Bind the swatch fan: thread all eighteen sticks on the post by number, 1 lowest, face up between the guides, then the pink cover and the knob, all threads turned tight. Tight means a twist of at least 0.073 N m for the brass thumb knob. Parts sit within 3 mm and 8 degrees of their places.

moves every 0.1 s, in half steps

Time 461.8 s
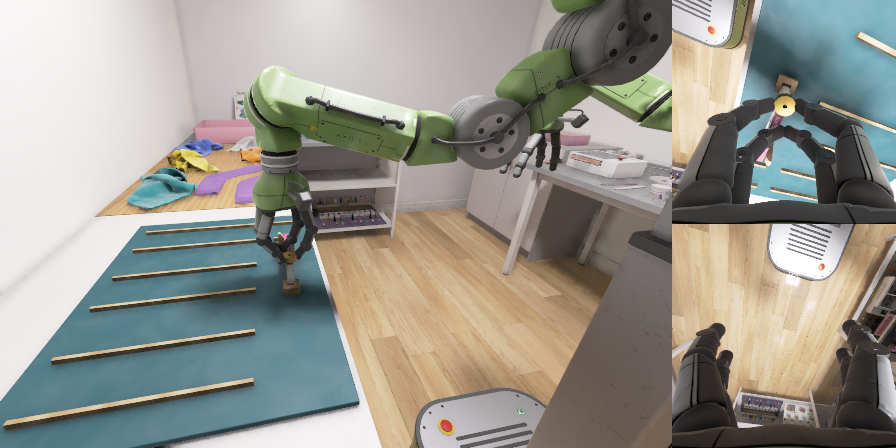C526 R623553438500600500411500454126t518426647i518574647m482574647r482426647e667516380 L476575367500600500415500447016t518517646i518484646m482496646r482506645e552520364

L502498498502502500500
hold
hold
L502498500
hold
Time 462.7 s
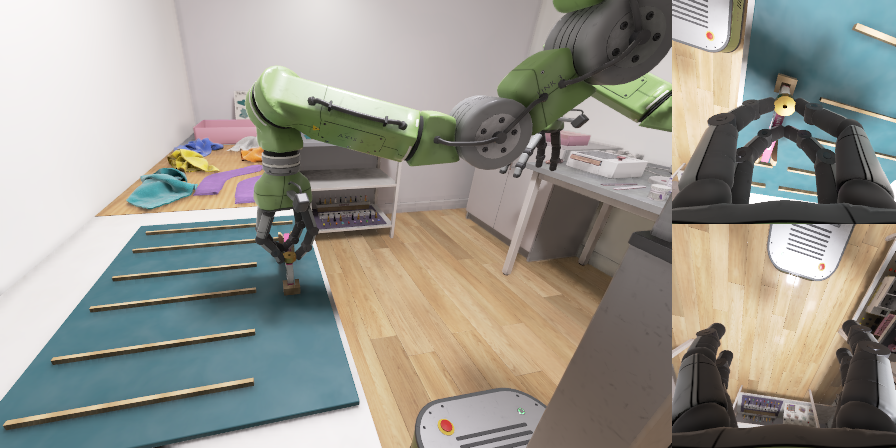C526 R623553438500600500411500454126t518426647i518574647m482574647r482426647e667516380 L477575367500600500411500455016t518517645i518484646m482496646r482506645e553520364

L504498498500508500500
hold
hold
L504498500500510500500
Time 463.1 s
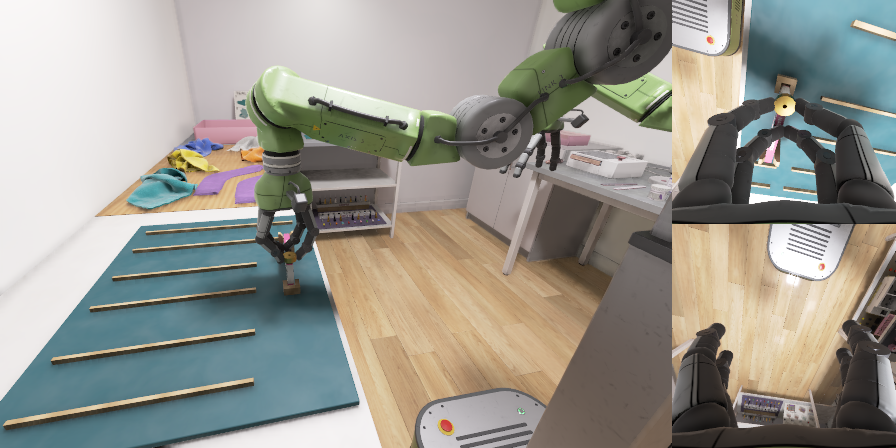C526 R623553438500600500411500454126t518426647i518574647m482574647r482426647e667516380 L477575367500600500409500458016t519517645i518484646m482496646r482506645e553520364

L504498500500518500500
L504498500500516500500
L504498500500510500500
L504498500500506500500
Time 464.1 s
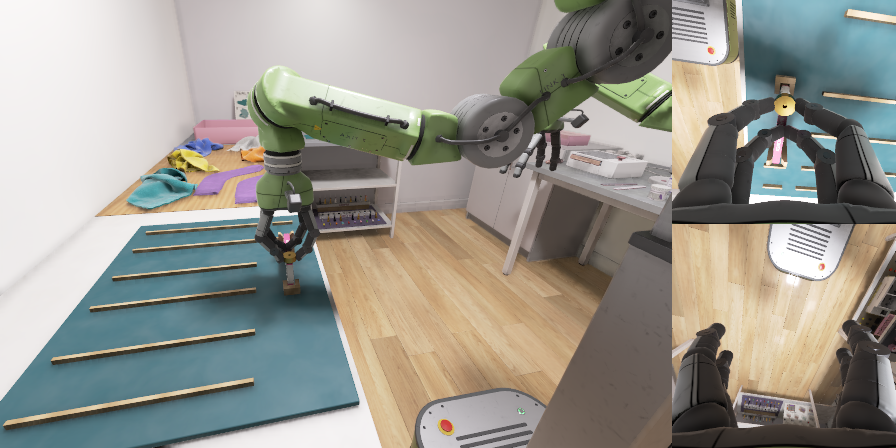C526 R623553438500600500411500454126t518426647i518574647m482574647r482426647e667516380 L477575367500600500405500470016t519517645i518484646m482496646r482506645e554520364

L504498500500510500500
L504498500500516500500
L504500498500516500500
L504500498500512500500
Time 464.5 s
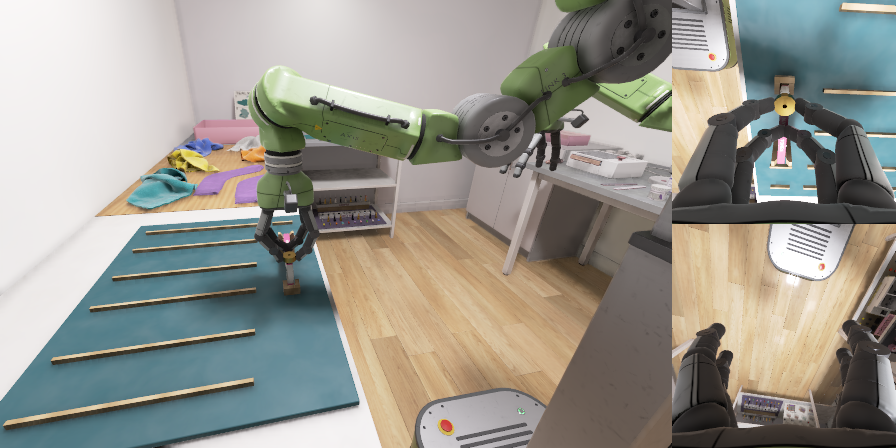C526 R623553438500600500411500454126t518426647i518574647m482574647r482426647e667516380 L478575367500600500402500478016t519517645i518484646m482496646r482506645e554519364

L504498500500508500500
hold
hold
hold
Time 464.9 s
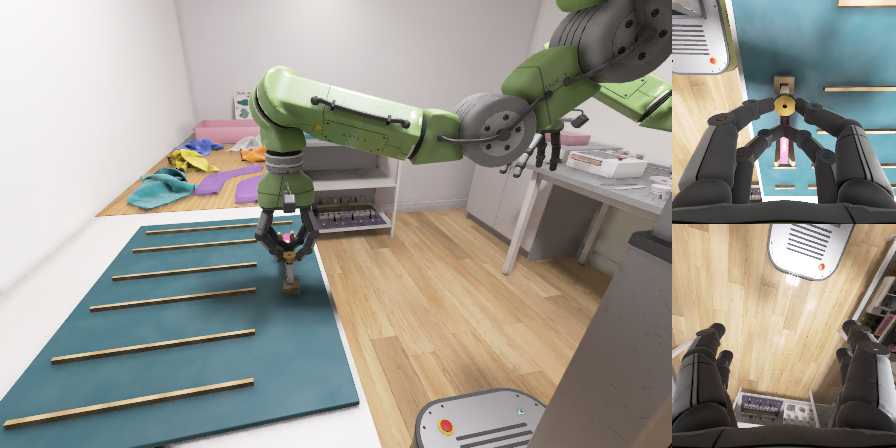C526 R623553438500600500411500454126t518426647i518574647m482574647r482426647e667516380 L478575367500600500402500482016t519517645i518484646m482496646r482506645e554519364

L504498498500510500500
L504498498500518500500
L504500498500516500500
L504498498500512500500
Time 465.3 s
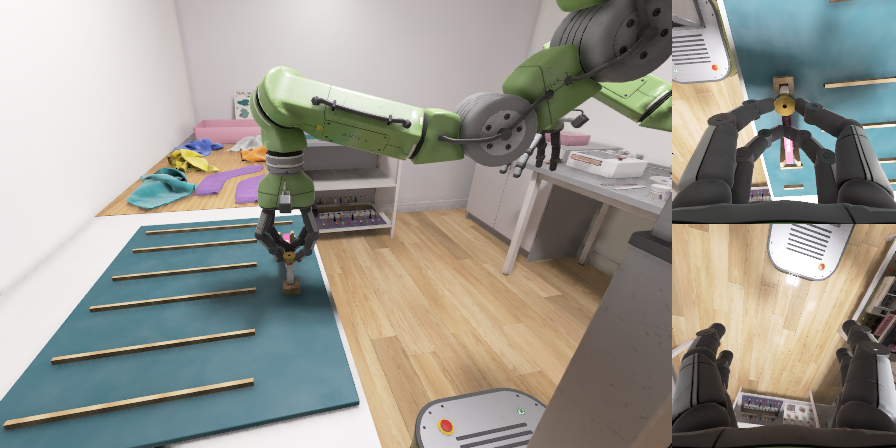C526 R623553438500600500411500454126t518426647i518574647m482574647r482426647e667516380 L478575367500600500400500491016t519517645i518484646m482496646r482506645e555519364

L504498500i501527486
L502498500500504500500i501527486
Li501527486
Li501527486
Li501527486
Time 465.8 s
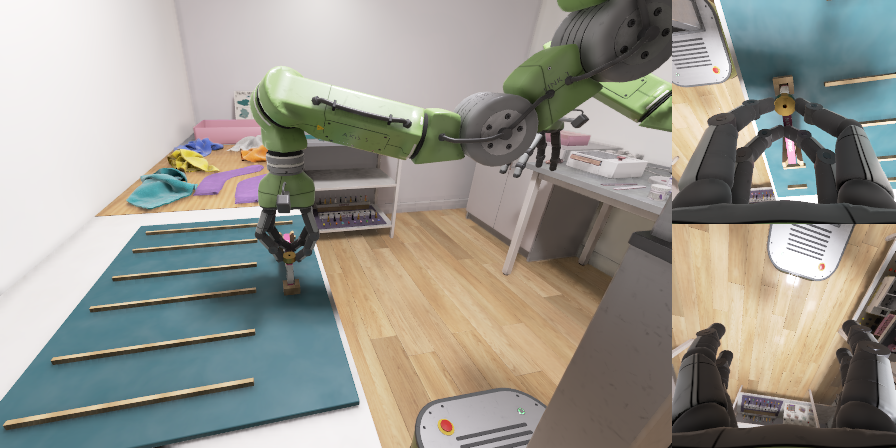C526 R623553438500600500411500454126t518426647i518574647m482574647r482426647e667516380 L478575367500600500400500494016t519517645i518484646m482496646r482506645e555519364

Li501527486
L502498498500502500500i502527486
L504498498500508500500i502527486
L506498499500516500500i502527486
L504498500500516500500i502527486
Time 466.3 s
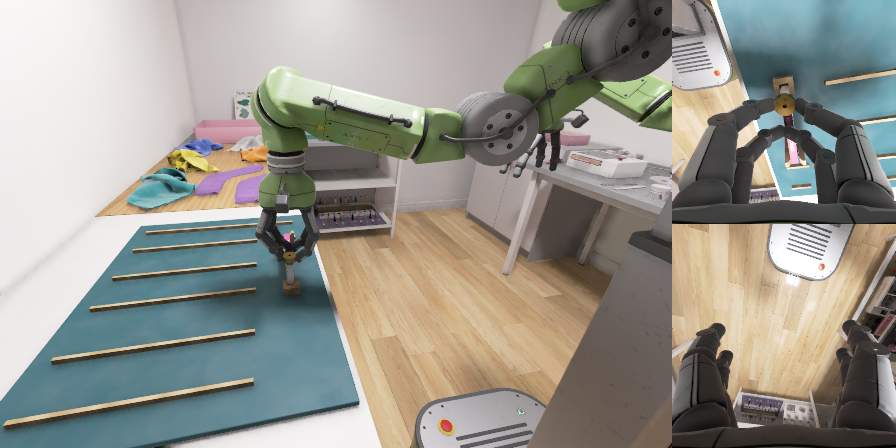C526 R623553438500600500411500454126t518426647i518574647m482574647r482426647e667516380 L479575367500600500400500500016t519517645i518484646m482496646r482506645e555519364

L504498500500512500500i502527486
L504498498500508500500i502527486
Li502527486
Li502527486
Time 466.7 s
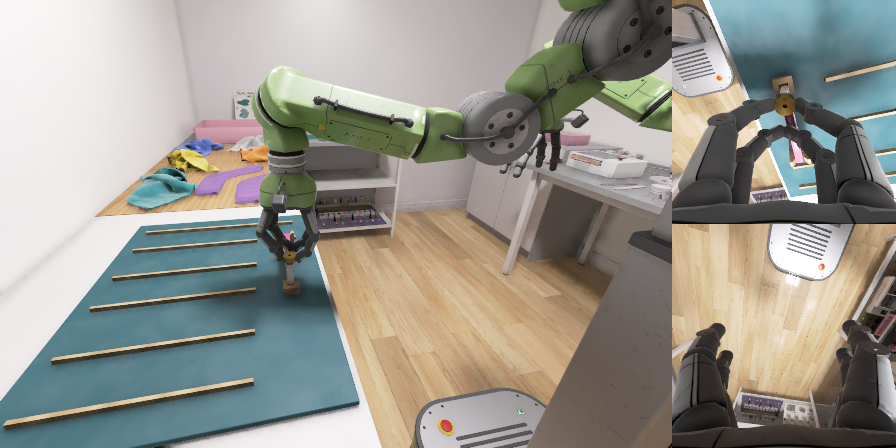C526 R623553438500600500411500454126t518426647i518574647m482574647r482426647e667516380 L479575367500600500400500505016t519517645i518484646m482496646r482506645e555518364

L502498500500502500500i502527486
Li502527486
Li502527486
Li502527486
L502498498500506500500i503527486
L504498498500510500500i503527486
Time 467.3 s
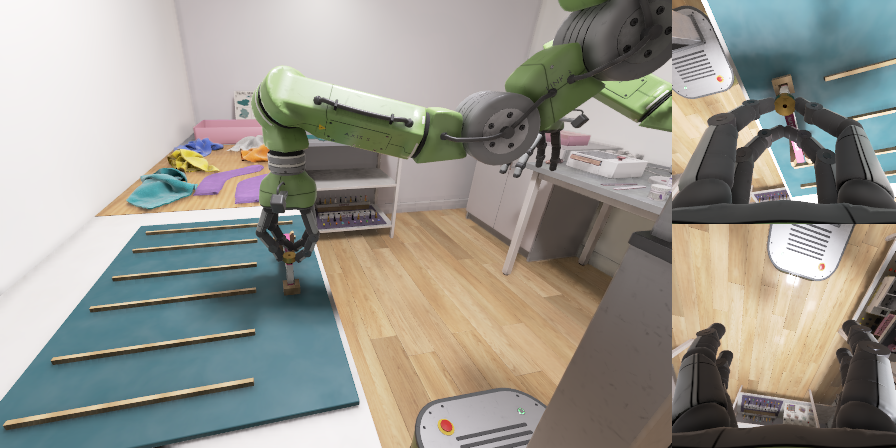C526 R623553438500600500411500454126t518426647i518574647m482574647r482426647e667516380 L479575367500600500400500508016t519517645i518484646m482496646r482506645e555518364

L504498498500510500500i503527486
L502498498500508500500i503527486
Li503527486
Li503527486
Li503527486
Li503527486
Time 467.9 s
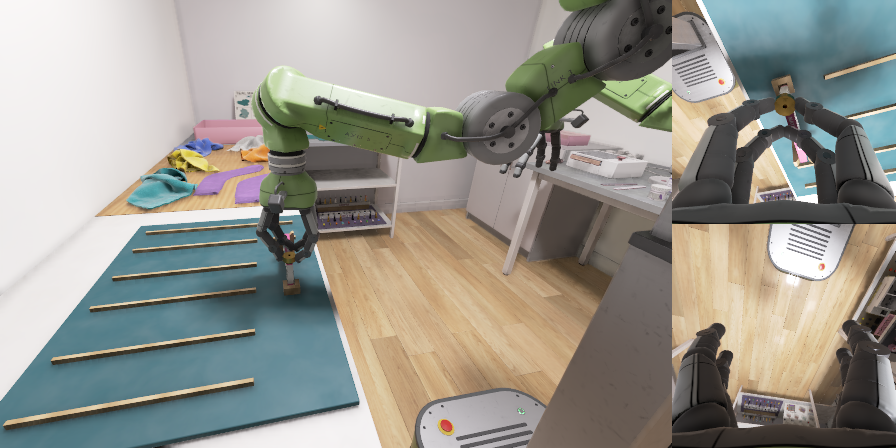C526 R623553438500600500411500454126t518426647i518574647m482574647r482426647e667516380 L479575367500600500401500511016t520517645i518484646m482496646r482506645e555518364

Li504527486
Li504527486
Lt499486494i503521490m500521488r500480489
Lt500495499i501508498m500508497r500493497
Lt500501500i500499500m500499500r500501500
Lt500501500i500499500m500499500r500501500
Lt499502500i500498500m500498500r500501500
Lt500502499i500498499m500498499r500502499
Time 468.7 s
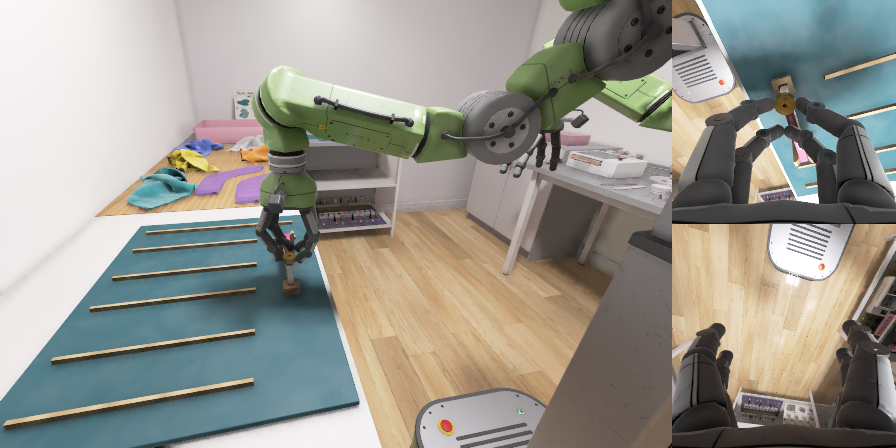C526 R623553438500600500411500454126t518426647i518574647m482574647r482426647e667516380 L479575367500600500401500512022t520520646i518482646m482493647r482508646e555518364

Lt499506500i500495500m500493500r500507500
Lt499508500i500493500m500486500r500514500
Lt499506501i500495501m500485501r500514501
Lt499501501i500498501
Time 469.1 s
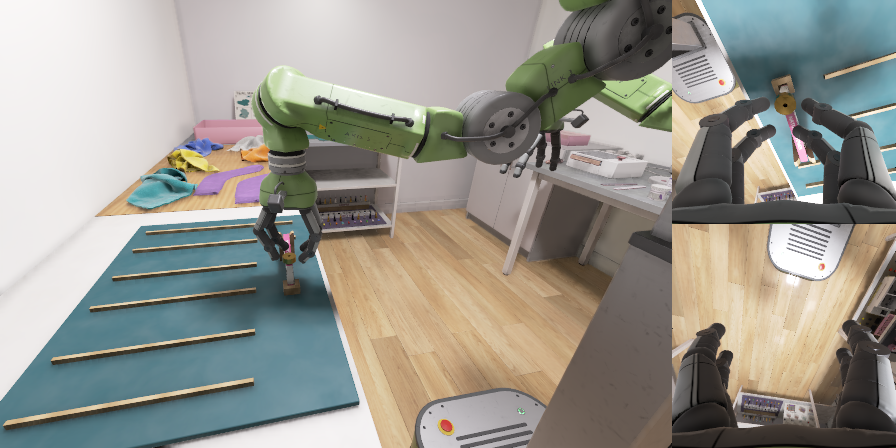C526 R623553438500600500411500454126t518426647i518574647m482574647r482426647e667516380 L479575367500600500401500512035t519527646i518476646m482481647r482520646e555518364

Lt500498500m500494500
Lt500497500m500497500
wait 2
Lt500501500i500498500m500498500r500502500
hold
L502492500
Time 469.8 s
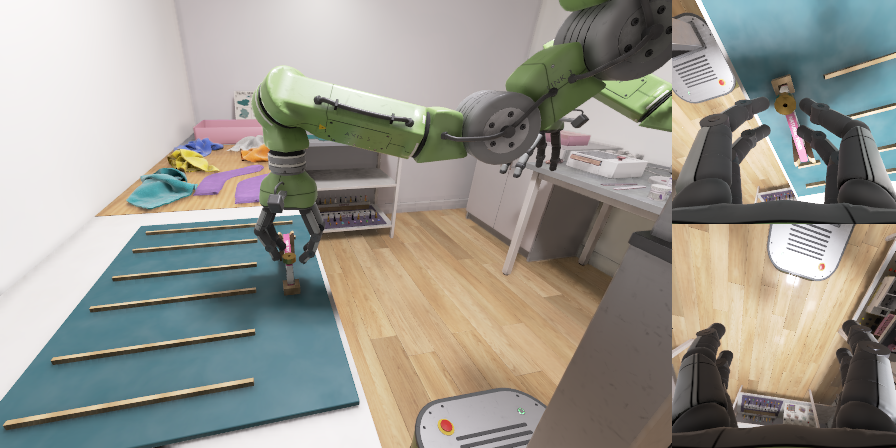C526 R623553438500600500411500454126t518426647i518574647m482574647r482426647e667516380 L479575367500600500401500512033t519525646i518475647m482475647r482524646e555518364

L502478500
L501466490
L497460470
L490462445
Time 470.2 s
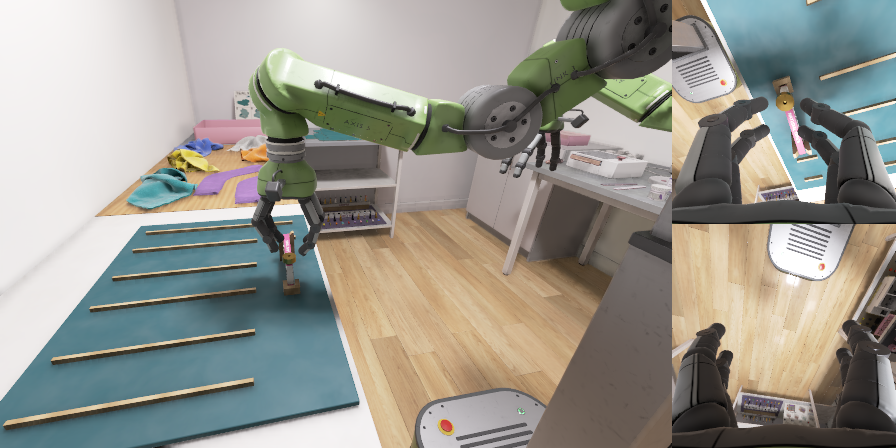C526 R623553438500600500411500454126t518426647i518574647m482574647r482426647e667516380 L479568365500600500401500512034t519525646i518474647m482475647r482525646e555516363

L484472420
L480480407
L480484403
L482486418
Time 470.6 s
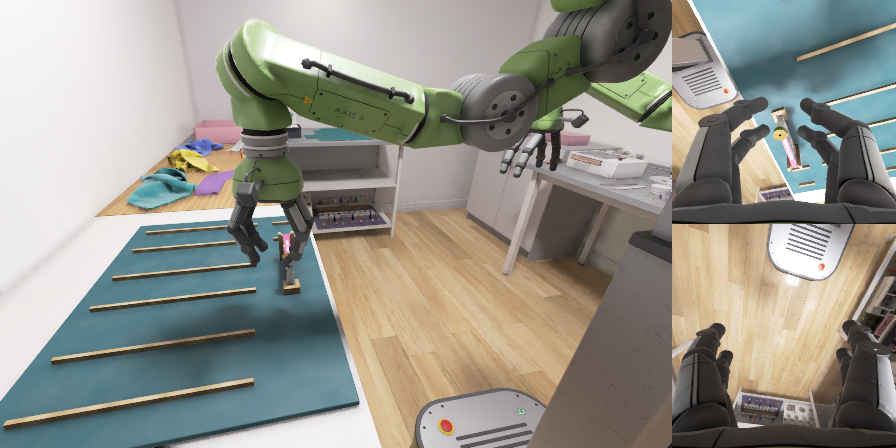C526 R623553438500600500411500454126t518426647i518574647m482574647r482426647e667516380 L475564346501600501401500512034t519525646i518474647m482475647r482525646e549513359

L490488445
L495492469
hold
hold
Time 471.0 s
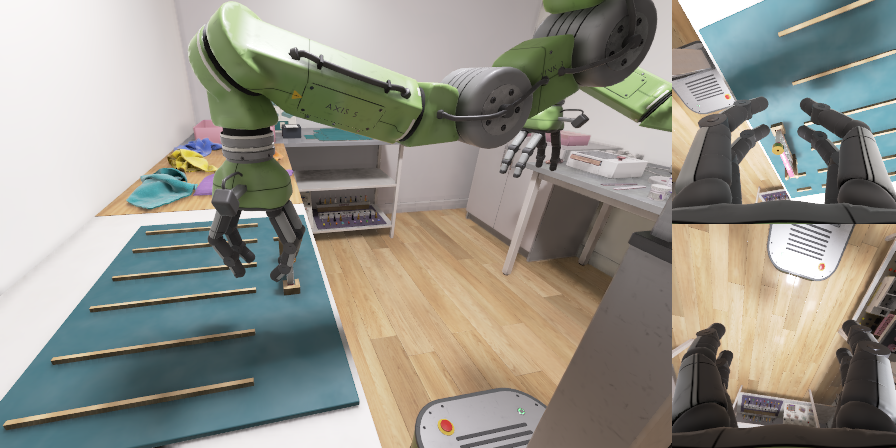C526 R623553438500600500411500454126t518426647i518574647m482574647r482426647e667516380 L473562338501600501401501512034t519525646i518474647m482475647r482525646e546511357

hold
hold
hold
hold
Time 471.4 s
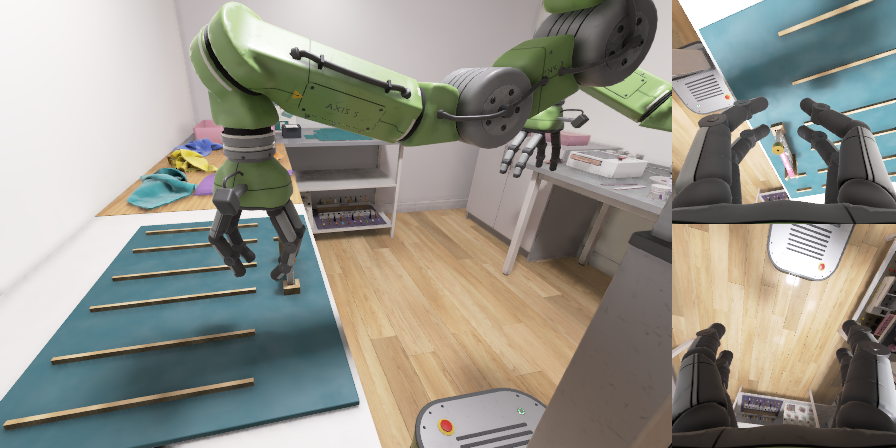C526 R623553438500600500411500454126t518426647i518574647m482574647r482426647e667516380 L473562338500600500401500512034t519525646i518474647m482475647r482525646e546511357

hold
hold
hold
hold
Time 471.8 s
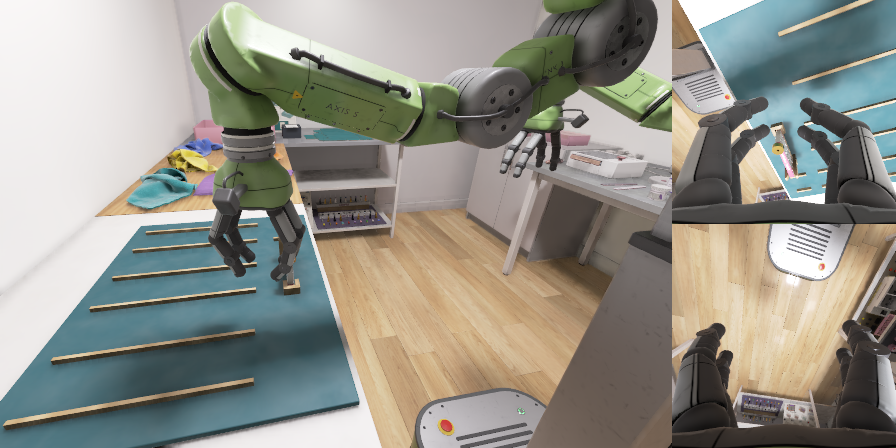C526 R623553438500600500411500454126t518426647i518574647m482574647r482426647e667516380 L473562338500600500401500512034t519525646i518474647m482475647r482525646e546511357

hold
hold
hold
hold
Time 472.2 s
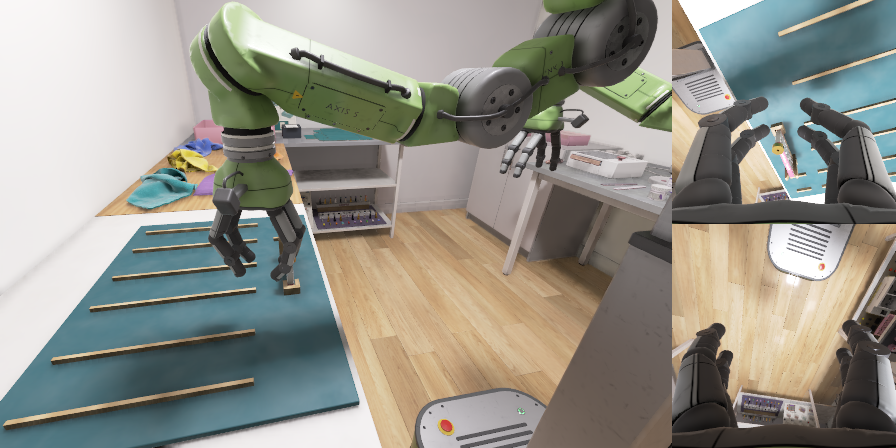C526 R623553438500600500411500454126t518426647i518574647m482574647r482426647e667516380 L473562338500600500401500512034t519525646i518474647m482475647r482525646e546511357

done
